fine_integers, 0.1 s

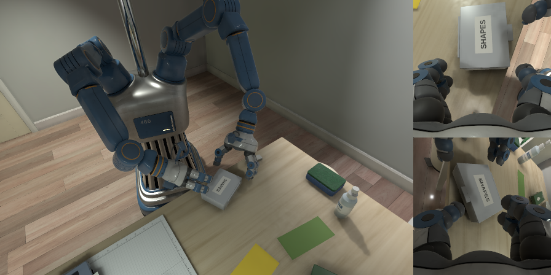R 652 107 65, 20 80 -56, 80 19 56, 50, tips 0 -37 116, 15 36 118, -15 36 118. L 620 228 47, 46 -46 -75, -75 -66 -5, 96, tips 0 60 116, 15 -59 118, -15 -59 118. Camera 1069 47 608, -73 16 -67, 27 96 -6
65196,10681,6487,-13071,-22026,-13059,5007,0,-3694,11589,1529,3573,11775,-1530,3573,11775,61998,22802,4678,24833,-11451,9594,9641,0,6033,11571,1522,-5868,11762,-1518,-5868,11762

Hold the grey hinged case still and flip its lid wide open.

65115,11349,5277,-13075,-22020,-13064,4998,0,-3660,11607,1529,3586,11781,-1530,3586,11781,63119,21360,3709,24847,-11439,9596,9700,0,6061,11565,1522,-5897,11722,-1518,-5897,11722
